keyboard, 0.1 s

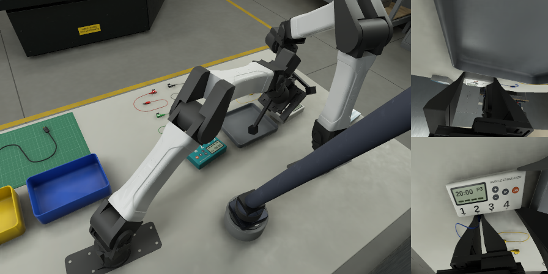R 306 613 748, -1 100 3, -77 1 -64, 7. L 272 607 672, 52 74 43, -63 -1 78, 60. Camera 631, 4 73 68, 100 -6 0

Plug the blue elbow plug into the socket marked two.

R> x7 L> x10
